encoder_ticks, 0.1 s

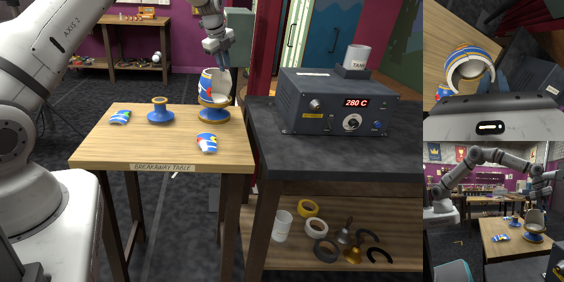R joints 45 48 63 -11 51 -60, 564 -558 200, 11 -33 -94, 34 -87 35, 17. Torso joints 544. Camera -360 -228 465, 82 -26 -52, -28 -96 4
2564,2590,2768,1919,2629,1360,17,544

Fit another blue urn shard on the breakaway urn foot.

2557,2563,2795,1937,2625,1380,52,544
